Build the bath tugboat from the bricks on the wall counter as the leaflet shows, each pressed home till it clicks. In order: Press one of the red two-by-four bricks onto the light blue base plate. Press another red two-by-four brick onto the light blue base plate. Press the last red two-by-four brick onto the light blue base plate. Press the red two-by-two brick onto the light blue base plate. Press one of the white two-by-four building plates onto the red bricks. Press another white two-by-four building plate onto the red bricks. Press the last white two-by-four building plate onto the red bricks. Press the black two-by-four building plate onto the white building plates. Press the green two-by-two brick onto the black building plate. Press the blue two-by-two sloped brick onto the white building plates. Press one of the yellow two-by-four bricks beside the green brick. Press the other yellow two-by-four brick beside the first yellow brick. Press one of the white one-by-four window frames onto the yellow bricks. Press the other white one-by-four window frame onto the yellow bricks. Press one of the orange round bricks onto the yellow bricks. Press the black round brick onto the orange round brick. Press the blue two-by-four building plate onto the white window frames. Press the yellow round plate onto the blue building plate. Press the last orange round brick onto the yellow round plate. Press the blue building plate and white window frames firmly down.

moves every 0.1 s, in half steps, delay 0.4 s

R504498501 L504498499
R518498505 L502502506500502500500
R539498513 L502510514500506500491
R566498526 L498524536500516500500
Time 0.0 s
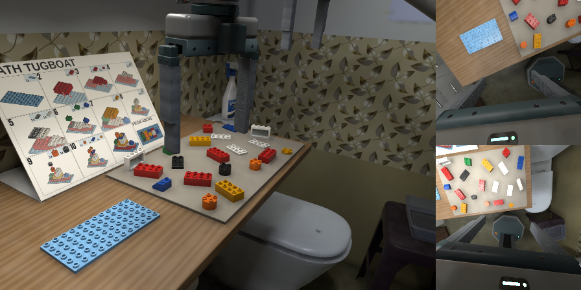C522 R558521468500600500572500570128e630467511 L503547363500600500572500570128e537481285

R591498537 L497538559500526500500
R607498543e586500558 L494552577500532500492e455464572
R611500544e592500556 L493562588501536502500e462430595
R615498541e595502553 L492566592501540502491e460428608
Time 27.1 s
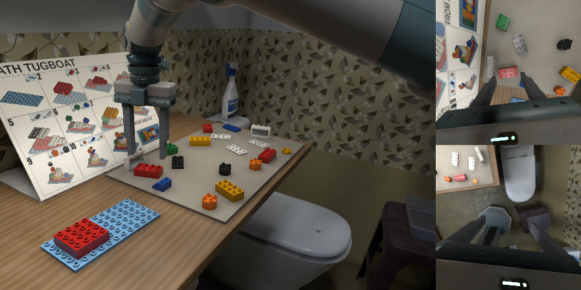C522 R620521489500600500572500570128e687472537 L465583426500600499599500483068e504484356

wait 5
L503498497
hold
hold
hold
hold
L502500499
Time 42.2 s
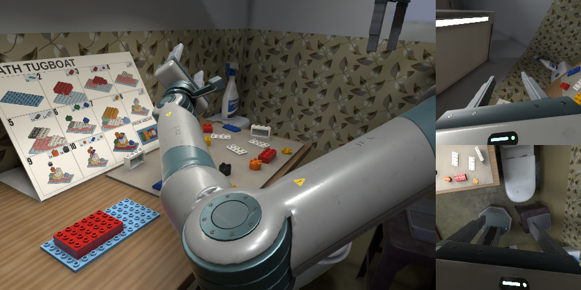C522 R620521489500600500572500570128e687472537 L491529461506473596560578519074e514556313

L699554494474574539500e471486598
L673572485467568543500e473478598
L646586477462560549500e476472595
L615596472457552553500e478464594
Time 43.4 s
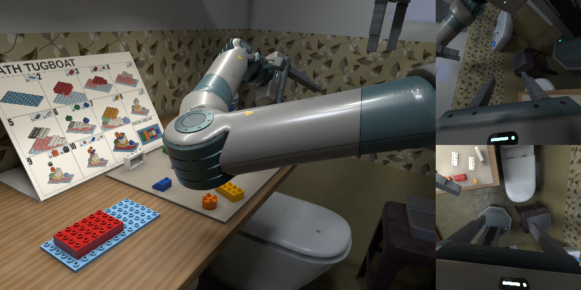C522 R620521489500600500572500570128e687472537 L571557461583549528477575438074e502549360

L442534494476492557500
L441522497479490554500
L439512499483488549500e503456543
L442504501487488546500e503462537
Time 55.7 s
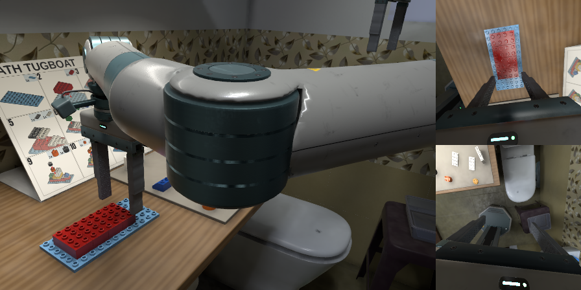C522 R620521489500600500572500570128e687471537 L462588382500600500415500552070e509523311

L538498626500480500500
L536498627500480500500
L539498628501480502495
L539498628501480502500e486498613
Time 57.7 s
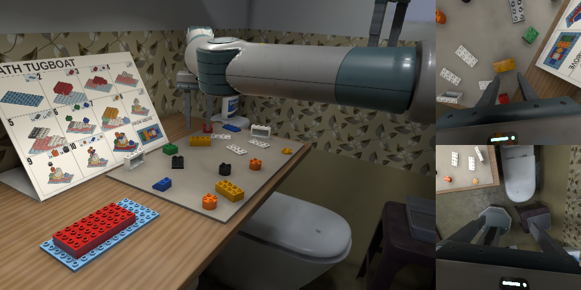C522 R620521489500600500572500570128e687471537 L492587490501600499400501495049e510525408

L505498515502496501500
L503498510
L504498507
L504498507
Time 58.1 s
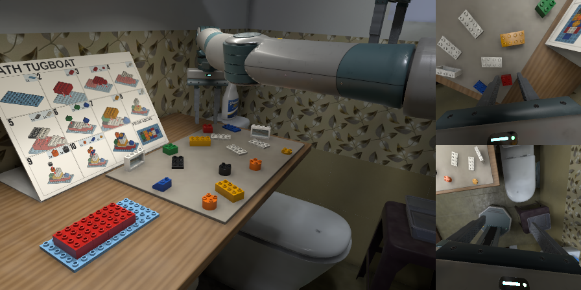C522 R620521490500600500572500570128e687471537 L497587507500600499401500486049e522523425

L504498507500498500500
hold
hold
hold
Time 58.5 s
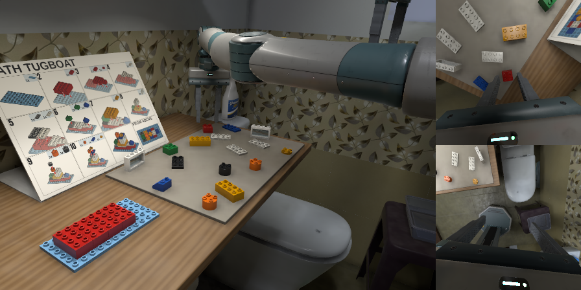C522 R620521489500600500572500570128e687471537 L497587510500600500401500485049e525523429

hold
hold
hold
hold
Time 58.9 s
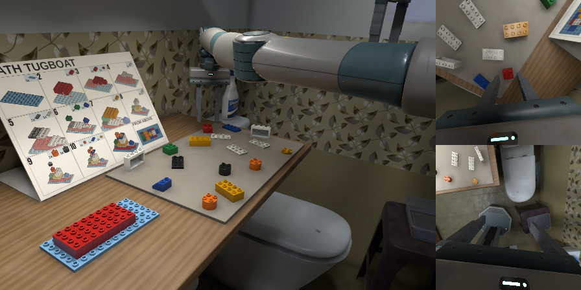C522 R620521490500600500572500570128e687471537 L497587511500600500401500484049e526522431

hold
hold
L502498493
L502500491
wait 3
L500514494
L502528493
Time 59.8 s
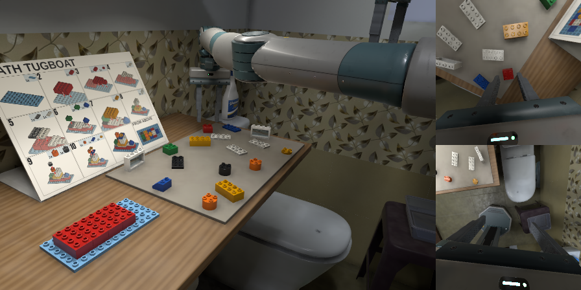C522 R620521490500600500572500570128e687471537 L497588511500600500401500484049e526523430

L502538493
L503532495
L503520495
hold
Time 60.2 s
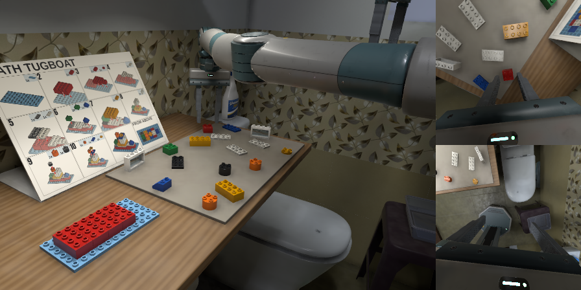C522 R620521490500600500572500570128e687471537 L497589510500600500401500484049e525523430

hold
hold
L501498498500500500460
L501498498500500500460
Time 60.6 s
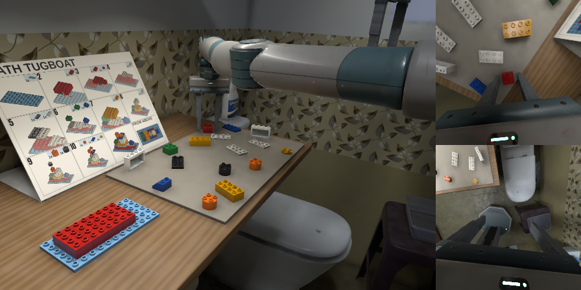C522 R620521490500600500572500570128e687471537 L497594510500600500401500484049e525526429

L501498498500500500460
L501498496502500499490
L501494496502500499490
L500474494500500500490
L501454489
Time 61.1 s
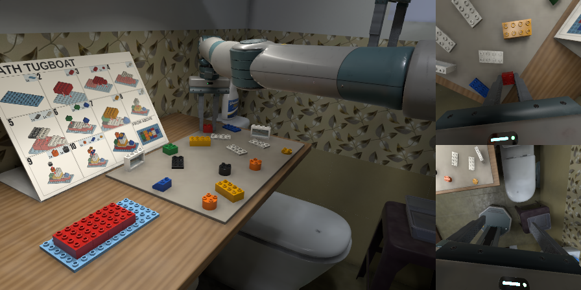C522 R620521490500600500572500570128e687471537 L497594510500600499401500484030e525526429

L495446468501504502500
L488454439500510500500
L478472406500516500500
L472484385499518498500
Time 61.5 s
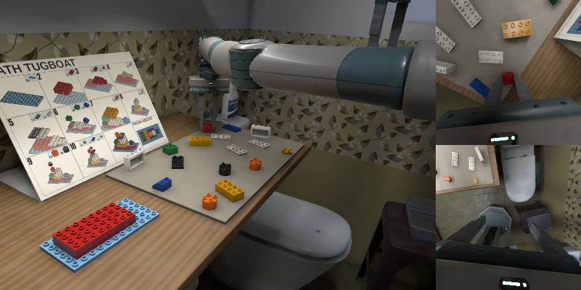C522 R620521490500600500572500570128e687471537 L497594510500600500401500484030e525526429

L468494374499520498500
L469496369499520496500
L469498369499522496500
L469498369499522498500
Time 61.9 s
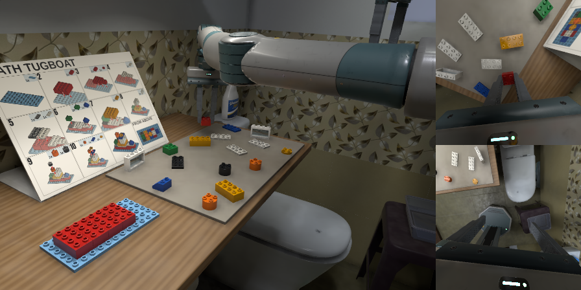C522 R620521490500600500572500570128e687471537 L495586502499600500401499489030e517523419

L469498369499522498500
L469498369498520499500
L469498369498520499500
L470498371498520499500
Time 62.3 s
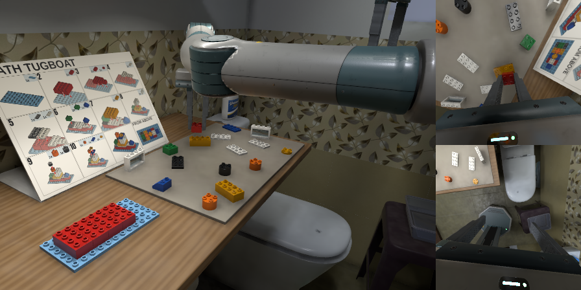C522 R620521489500600500572500570128e687471537 L490585480499600500400499501030e505524396

L470496371499522498500
L470496371499522498500
L468496372500522500500
L468498374500520500500
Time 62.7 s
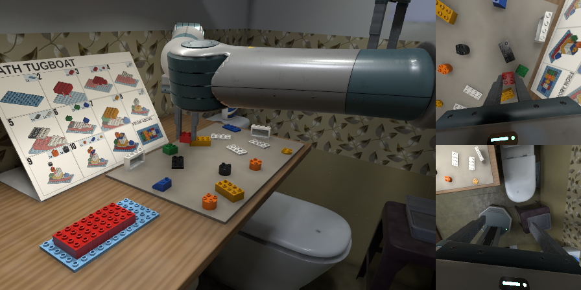C522 R620521489500600500572500570128e687471537 L484585458499600500401499514030e499525374

L470498373498520501500
L470496373498520499500
L470496373498522499500
L470496373500520500500
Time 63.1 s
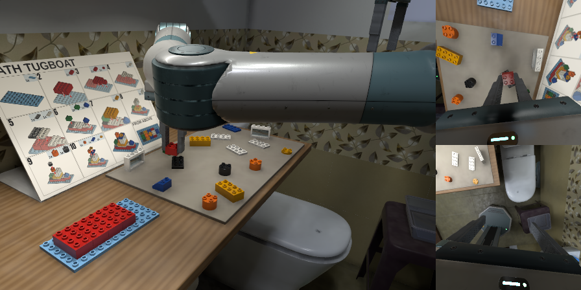C522 R620521489500600500572500570128e687471537 L478584435500600501404500527030e498525352

L470496373500520500500
L471496377500520500500
L474498393498518501500
L480502414498514501500
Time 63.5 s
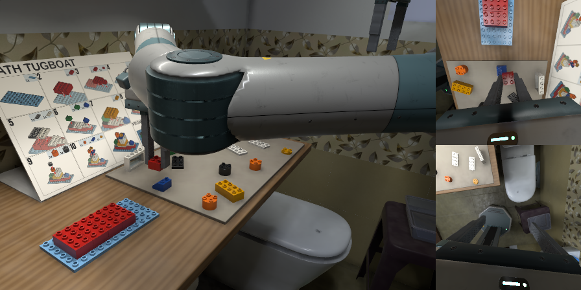C522 R620521489500600500572500570128e687471537 L472584413500600500408500539030e501524333

L488512445498510501500
L496520472
L500518492
hold
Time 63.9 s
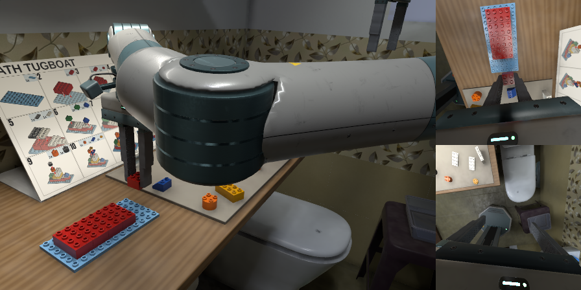C522 R620521489500600500572500570128e687471537 L467584392500600501413500550030e506523316

hold
hold
hold
hold
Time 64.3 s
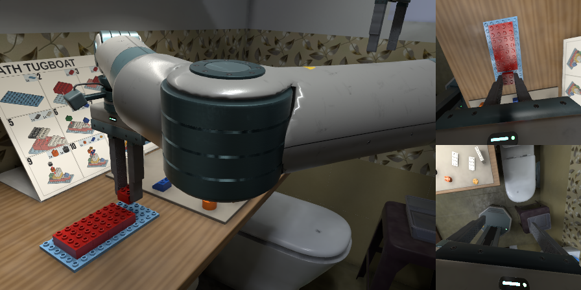C522 R620521489500600500572500570128e687472537 L465587385500600500416500553030e509524312

hold
hold
hold
L503496503
hold
L503496503
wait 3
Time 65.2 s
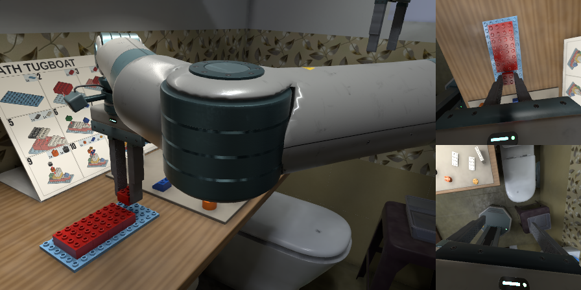C522 R620521489500600500572500570128e687472537 L465588385500600500415500553030e508524312

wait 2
L504498501
L506502500499498502500
L506516498
L504530499e499502502
L502530499500500500500
L502520499
L502510499
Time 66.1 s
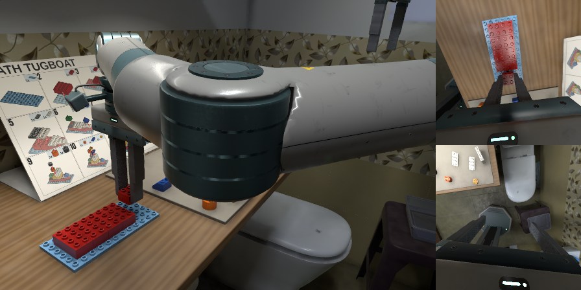C522 R620521489500600500572500570128e687472537 L465588386500600500415500553030e508524312

L504506499
L504506499
L502506499
L502510499
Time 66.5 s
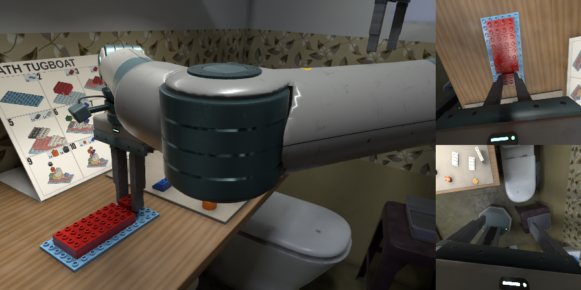C522 R620521489500600500572500570128e687471537 L465593385499600499415500553030e508524312

L502514499
L502520499
L502524499
L502522499
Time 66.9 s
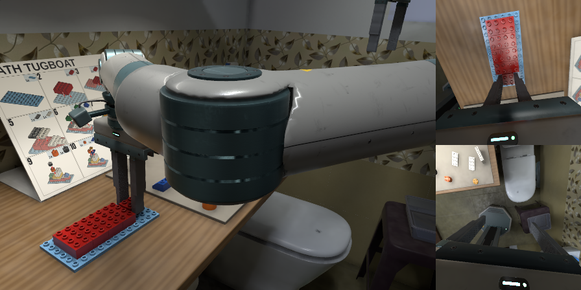C522 R620521489500600500572500570128e687471537 L465594385499600499415500553030e509525312

hold
hold
L502520499
L502510499
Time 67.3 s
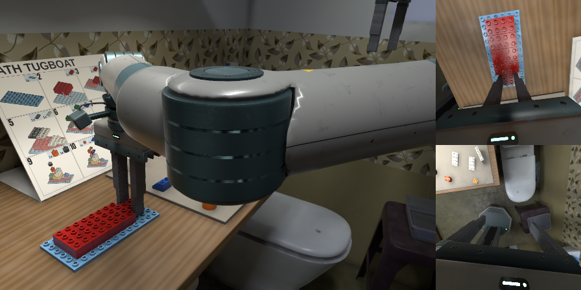C522 R620521489500600500572500570128e687471537 L465595385499600500415500553030e509525312

L502500499
L502498499
hold
hold
hold
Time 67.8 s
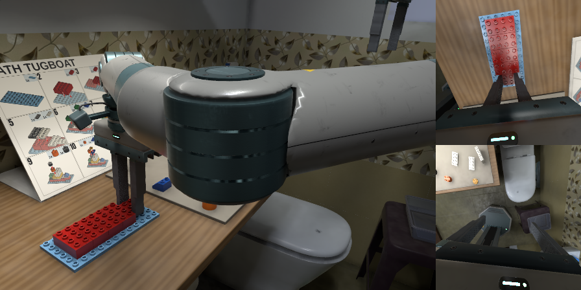C522 R620521489500600500572500570128e687472537 L465595385499600500415499553030e508525312

hold
L504498499500500500512
hold
hold
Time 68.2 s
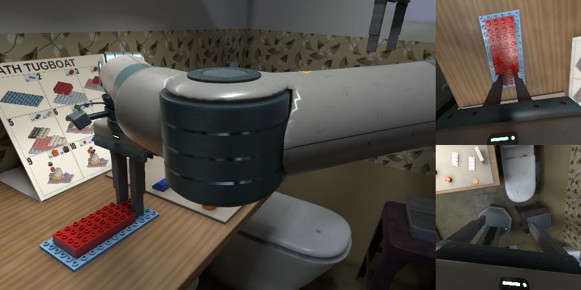C522 R620521489500600500572500570128e687472537 L465595385499600499415500553030e509525312

L502496501
L502494501
L502478501
L505460503
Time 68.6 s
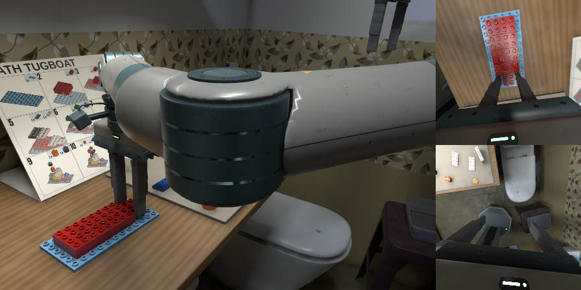C522 R620521489500600500572500570128e687471537 L465595385499600499415500553042e509525312

L515448514502502499500
L529450533501502498505
L548466561500504500500
L565482585500506500503
L576494600500508500500e473502569
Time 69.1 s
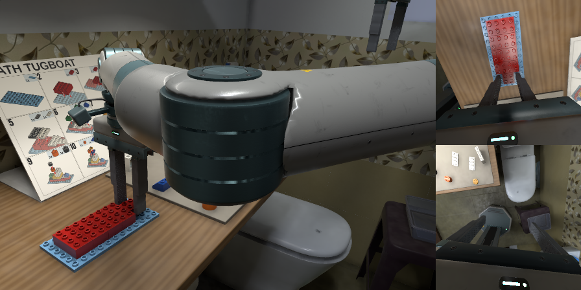C522 R620521489500600500572500570128e687471537 L465592385499600500415500553042e509524312

L582500607500508500504
L582500607500506500500
L584500606500506500504
L582500607499506498500
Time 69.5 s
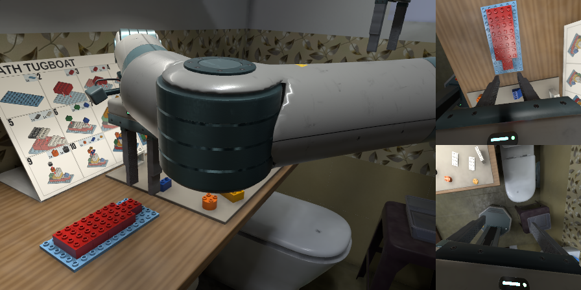C522 R620521489500600500572500570128e687471537 L472586394500600500416499555050e507524316

L582500607499508498503
L582500607502508499500e482502601
L582500607502508499504e487504602
L584498604502508499500e491502609
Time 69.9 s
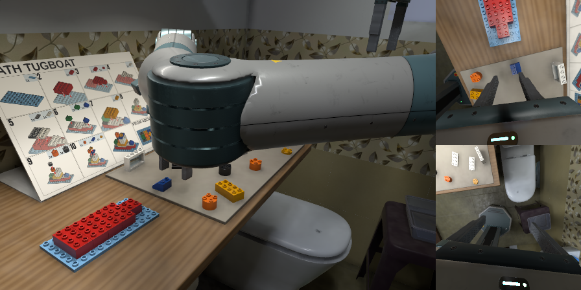C522 R620521489500600500572500570128e687471537 L485586413499600500419500558058e502525329

L582498605500506500503
L582500605500506500500
L582500607500506500504
L582500607502508499500
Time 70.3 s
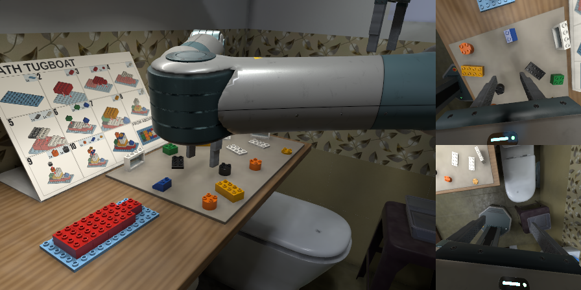C522 R620521489500600500572500570128e687471537 L499587432500600500421500562065e499526347

L582500607502508499504
L582500605502508499500
L582500605502508499503
L579500602
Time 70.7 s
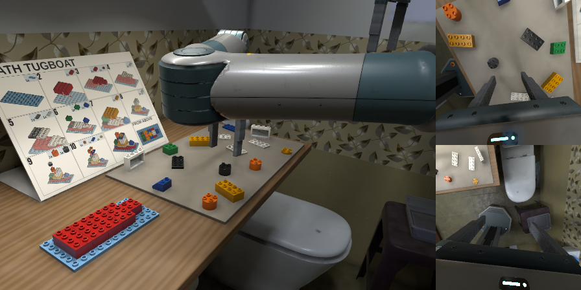C522 R620521489500600500572500570128e687471537 L514587450500600499424500565072e499527367

L575500596502506501500
L560504576
L543508552501504502500
L520508525
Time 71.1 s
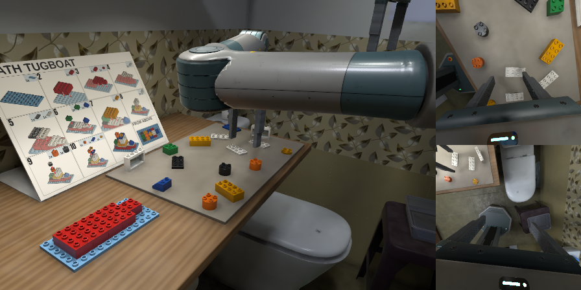C522 R620521489500600500572500570128e687471537 L528587469500600499427501568079e503528388

L509504508
hold
hold
hold
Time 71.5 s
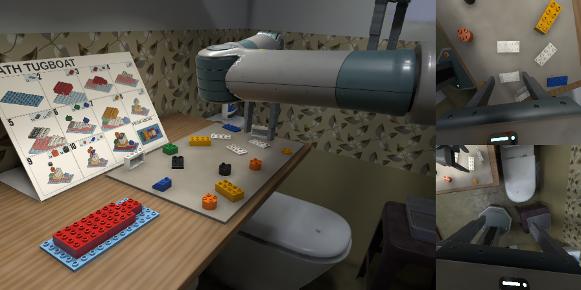C522 R620521490500600500572500570128e687471537 L539588484500600500429500570079e509528405

hold
hold
hold
hold
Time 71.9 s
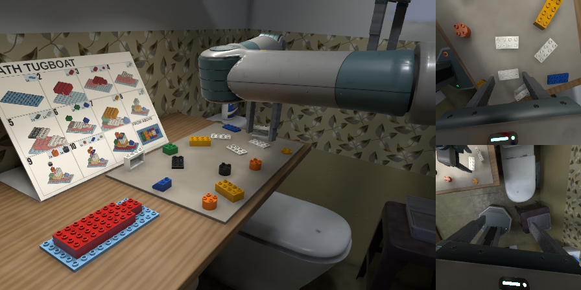C522 R620521489500600500572500570128e687471537 L540589485499600500429500571079e510529406

L499498496
L499500496
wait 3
L499514498
L499528498
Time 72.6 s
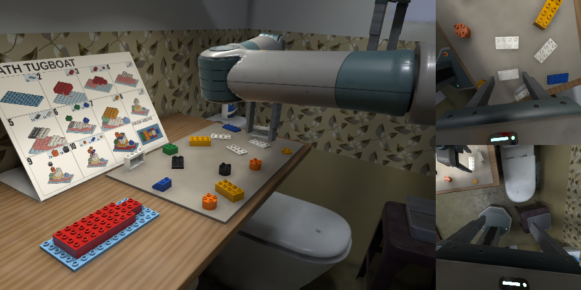C522 R620521490500600500572500570128e687471537 L539589485499600500429500571079e510529406

L499538498
L499532498
L499520498
L501508498
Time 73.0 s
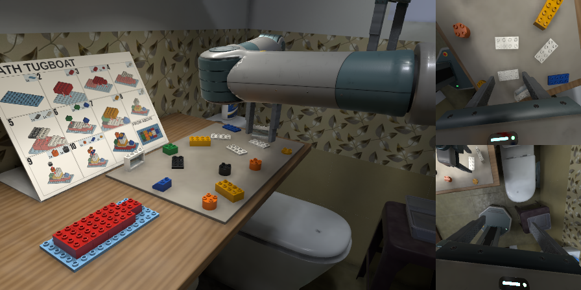C522 R620521490500600500572500570128e687471537 L539590485499600500429500571079e510529406

hold
L501498498
hold
L499498498501500498460
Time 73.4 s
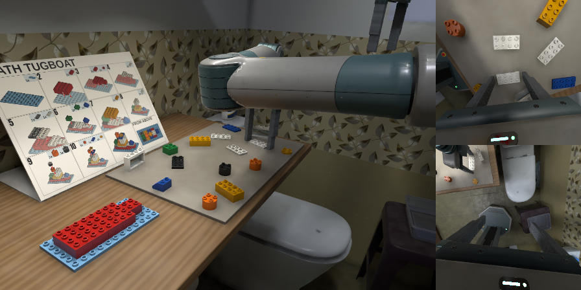C522 R620521490500600500572500570128e687471537 L539596485499600500429500571079e510532405

L501498498501500498460
L501498498500500500460
L501498498500500500490
L499486498500500500490
L499464496500500500490
